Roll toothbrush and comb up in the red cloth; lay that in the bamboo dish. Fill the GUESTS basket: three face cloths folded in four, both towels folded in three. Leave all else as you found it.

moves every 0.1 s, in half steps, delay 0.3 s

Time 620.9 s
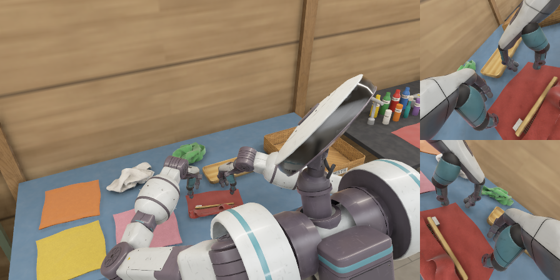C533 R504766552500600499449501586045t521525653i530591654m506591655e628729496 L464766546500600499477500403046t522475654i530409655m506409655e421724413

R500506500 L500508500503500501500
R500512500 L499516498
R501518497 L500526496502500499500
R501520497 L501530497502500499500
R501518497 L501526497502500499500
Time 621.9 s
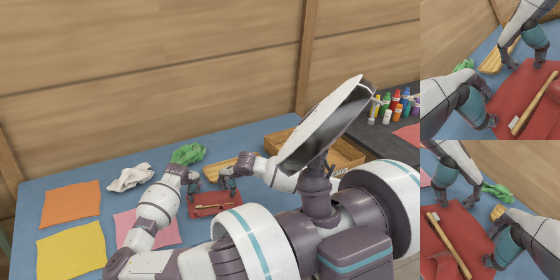C533 R504771551500600499449501586045t521525653i530591654m506591655e628731495 L464773545501600502477502403046t522475654i530409655m506409655e422727410

R500500500500500500500
R500500500 L500502500
R500502500 L500504500
R500504500 L500506500
R500504500 L500508500
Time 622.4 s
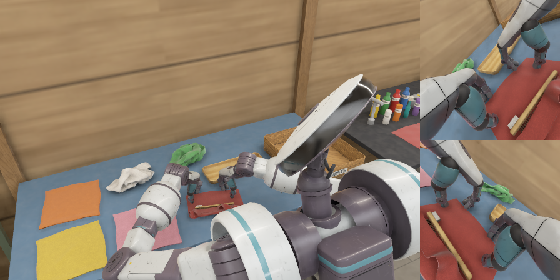C533 R504772551500600500449500586045t521525653i530591654m506591655e628731495 L464773545501600502477502403046t522475654i530409655m506409655e422727410

R500504500 L500510500
R500504500
R500506500
Lt500499499
R500508500
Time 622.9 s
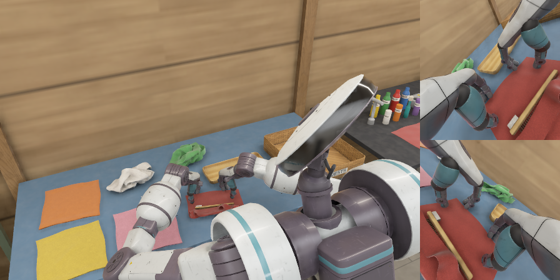C533 R504772551500600500449500586045t521525653i530591654m506591655e628731494 L464773545501600502477502403046t521475654i530409655m506409655e422728410

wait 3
Rt500503500i500497500m500496500 Lt500498501i500504500m500504500
Rt500505500i500496500m500495500 Lt500496501i500506500m500505500
R500506500m500495500 Li500506500m500505500
Rt500505500i500495500m500496500 Lt500495500m500504500
Rt500501500i500499500m500499500 Lt501494499i500504499m500502499
Rt501511498i500493499m500496499 Lt502483496i500511497m500506498
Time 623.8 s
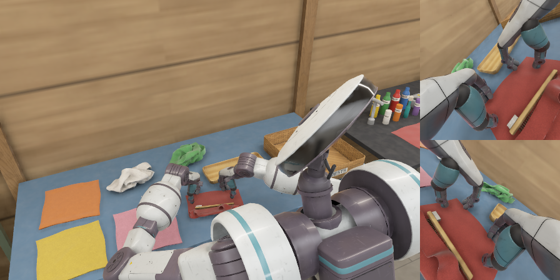C533 R504772551500600500449500586041t521527653i530589654m506587655e628731494 L464773545500600501477501403041t521474653i530414655m506413655e423728410

Rt502522495i500486497m500492498 Lt500497500i500499500m500501500
Rt502524493i500484496m500492497 Lt500496500i500502500m500501500
Rt501514496i500490497m500494498 Lt499507502i500494501m500497501
Rt500506499i500495499m500496499 Lt499505502i500500501m500501501
R498502501t501511497i500492498m500493499 Lt500501501i500503500m500504500
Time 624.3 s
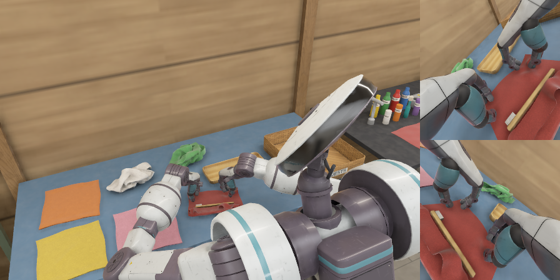C533 R504772551500600500449500586016t523543651i530578653m506580653e628731494 L464774545501600501477502403024t522463652i530420654m506418654e423728410

R498504501t501514495i500490497m500492498 Lt500497501i500504500m500505500
Rt501513495i500490497m500493499 Lt500496500i500505500m500505500
R501506502t501508497i500492498 Lt499500500i501500500m500500501
Rt500504499i499495499m500498500 Lt500493498i500505499m500502499
Rt500500501i499497500m500499501 Lt501486496i500509497m500505498
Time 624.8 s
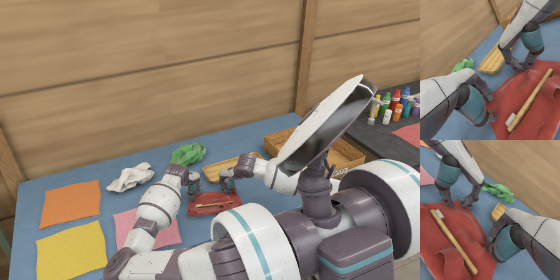C533 R504773551500600500449500586000t523556647i530569651m506571651e628732494 L464773545501600502477502403022t522463653i530421654m506421654e423728410

R500508500t500497502i499500501m500501501 L498510501t502482494i499512496m500507497
Rt500495503i500502502m500501502 Lt502486496
Rt500494503i500503502 L500506500t500498500i500501500m500501500
Rt500494502i500504502 L501506502
R501510502 Lt500502501i500500501
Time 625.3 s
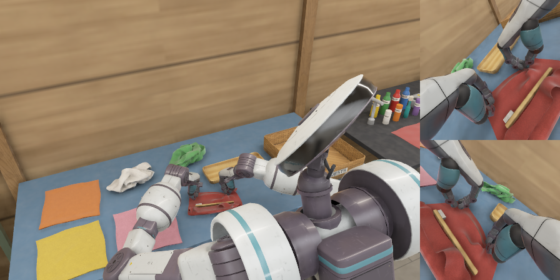C533 R504773551500600500449500586000t522553649i529567652m506569652e628732494 L464774545501600502477502403000t523448649i529432651m506427652e423728410

R501508502t500494502 L498508501t500504501i500499501m500499501
Ri500504502m500501501 L498510501t500505502i500498501
Rt500495502 Lt499506503i500497502m500498502
Lt499507503i500496502
hold
Lm500500501
hold
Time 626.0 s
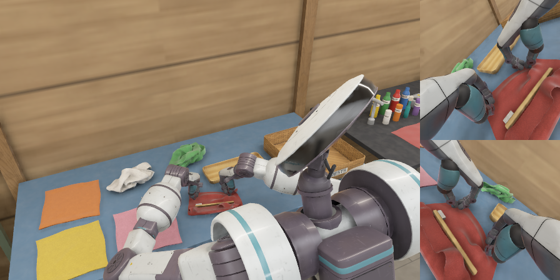C533 R504772551500600500449500586001t522548652i529569653m506570654e628732494 L464774545501600502477502403000t522449650i530431653m506428653e423728410

Lt499507502m500499501
Rt500496501
hold
Rt500501500i501500500m500498500 Lt500502501i500501500m500501500
R501508502t501512496i500493497m500495498 L497510499t501491497i500508498m500504499
Rt503523491i500486494m500491496 Lt502480492i500515494m500508497
Rt503527488i499483493m501491496 Lt503475489i500517492m500509496
Rt503522490 L500508500i499516493
hold
Rt504522490i500484493m500497498 Lm501503499
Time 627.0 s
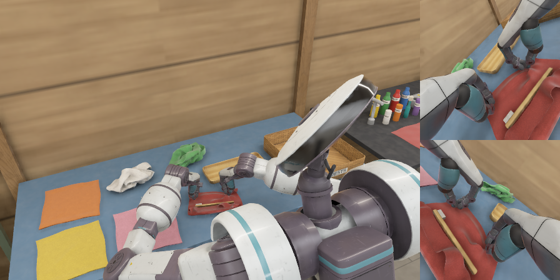C533 R504773551500600500449500586000t522554650i530566652m506566652e628732494 L464774545501600502477502403000t522447650i530433653m506432652e423728410

R501508502i500483493m500496499 L498510501t504479490i500517493m501504499
hold
Rt504522490 Lt500509504i500495502m499494504
R499502503i499483493 L500502500500500500500t500506504i498498502m499497504
Rm500496498 Lt500504503i498500502m499500503
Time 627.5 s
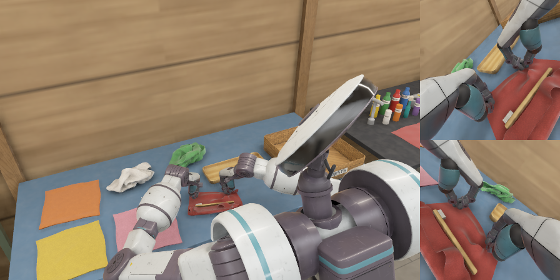C533 R504773551500600500449500586000t521556650i530567653m507562651e628732494 L464774545501600502477502403000t521445649i530434653m506436651e423728410

Rt504523489i499482492 Lt500500502m500503501
Rm500495498 Lt500498501i500506500m500505500
Lt500497500i500507499m500504500
R500500500 L498504501t500505500i500498499m500495500
R500494500t504524489 L498498501t500510500i500492500m500490501
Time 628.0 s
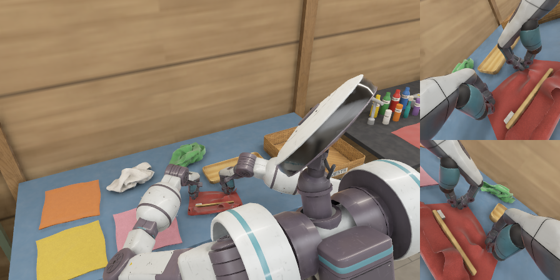C533 R504772551500600500449500586000t521555650i530566653m506561651e628732494 L464774545501600503477503403000t521449653i530433655m505435655e423728410

R500488500i500481492 L500490500t500515499m500486499
R500480500 L500478500t500516500i500489500m500487500
R500478500i498481492 L500476500i500490499m500489500
R500484500t504523489m500495497 L500482500t500509500i500488499m500489500
R500494500 L500492500t500509500i500488500m500489500
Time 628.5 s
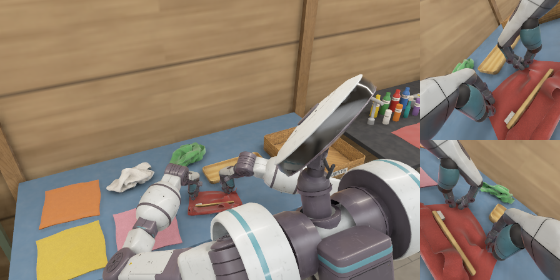C533 R504771551500600500449500586000t521556650i531567653m506560652e628731495 L464773545501600502477502403008t521456653i530428656m505429655e422728410

R500498500i499480491 L500496500i500491500m500491500
hold
hold
Ri493486493
Rt503515492i493491495
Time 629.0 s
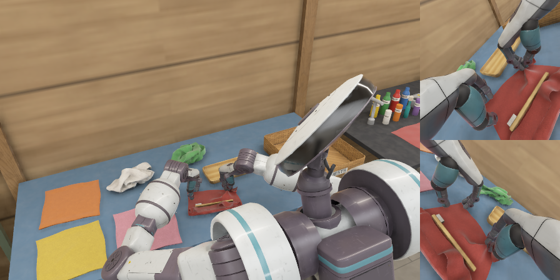C533 R504767551500600500449500586000t520559649i531567654m505560652e628730495 L464768545501600502477503403041t521473653i530411655m505411655e421726411

Ri493490495
Ri496487494
Rt505514493m502493497 Lm500501500
Ri498485493 L496502502500496500500t500503500i500497500m500498500
Ri495487493 L493504503500490500500
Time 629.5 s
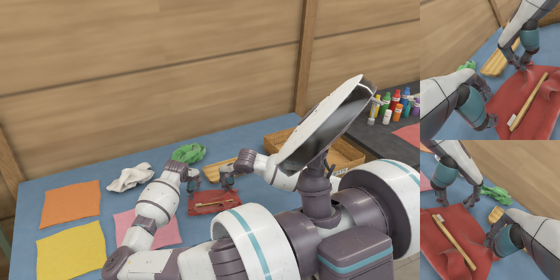C533 R504767551500600500449500586000t520566646i532561652m505561652e628730495 L464768545501600502477503403045t521474653i530410655m505409655e421726411

Ri494488494 L486504504498482501500
L482504504498476501500
Ri498484492 L480506504498474501500
L480508504498472501500
Ri497485493 L481506506498472501500
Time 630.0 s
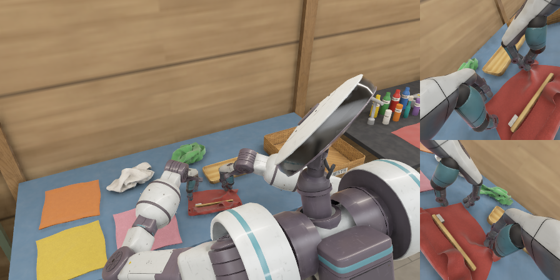C533 R504767551500600500449500586000t519567646i530562652m505562653e628730495 L462769546501600502484502401049t521477653i530407655m505407655e422727411

Ri493491495m501492496 L481506506498476501500
Ri493492496 L485504505499480503500
Ri494490495 L490504502499484503500
Ri497486493 L495502502500490500500
Ri498485493
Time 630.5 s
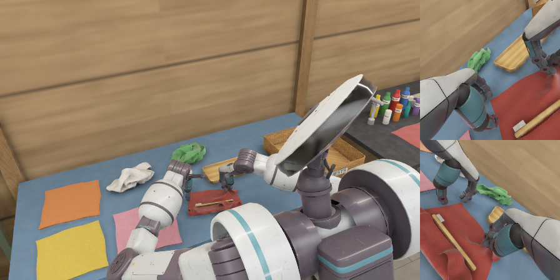C533 R504767551500600500449500586000t522568646i535558651m506561653e628730495 L457770547501600500509500400050t521477653i530407655m505407655e425730411

hold
hold
Ri494490495 L499504498
Rm500492496 L499510498501500502500
L499512498
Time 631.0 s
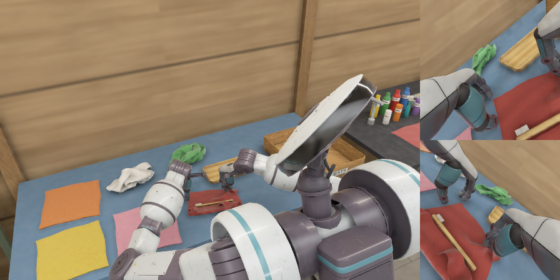C533 R504767551500600500449500586000t522568646i535558652m506562653e628730495 L455771548500600500517500402050t521477653i530407655m505407655e426731412

Ri497486493 L499512498503500501500
hold
hold
Ri495489494
Ri494490495
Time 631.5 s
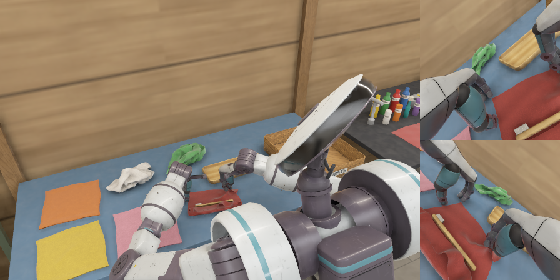C533 R504767551500600500449500586000t520569646i532560652m505561653e628730495 L455773548499600501517501402050t521477653i530407655m505407655e426732411

hold
Ri497487493 L500504500
L500508500
L500510500
L500512500
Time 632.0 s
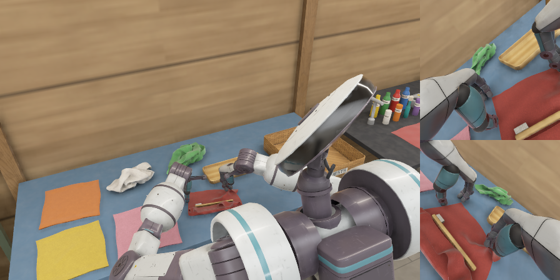C533 R504767551500600500449500586000t519569645i530560652m505562653e628730495 L455773547499600501517501402050t521477653i530407655m505407655e426732411

hold
L500510500
Lt501501501
hold
hold
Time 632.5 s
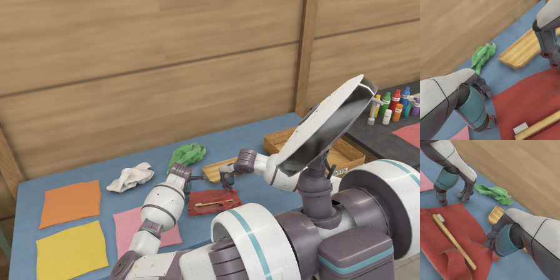C533 R504767551500600500449500586000t519570645i530560652m505562653e628730495 L455774547500600501517501402050t521477653i530407655m505407655e427732411

L502510499500500500500
L503510501
L503508503498500501500t502502500
hold
L502510499
hold
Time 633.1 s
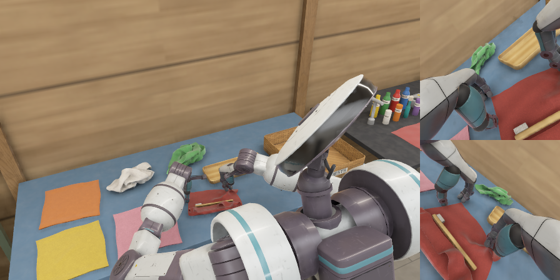C533 R504767551500600500449500586000t519570645i530560652m505562653e628730495 L455773548500600500517500401050t520477653i530407655m505407655e427732411

Lm501499500
hold
Lt501500500
hold
hold
Lt500497500i500503500m499504500
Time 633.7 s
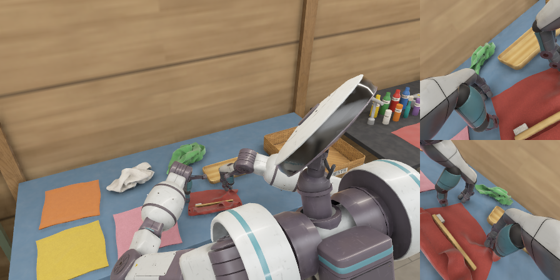C533 R504767551500600500449500586000t519570645i530560652m505562653e628730495 L456774548500600500517500401051t521478653i530407655m506406655e427732412

L502510499t500495500i500505500m499505500
Lm500505500
Li500505500m500505500
L500512500t501495500i500505500m500505500
Li500505500m500505500
Lt501495500i500506500m500505500
L499510498500500500500t500494500i500506500m500505500
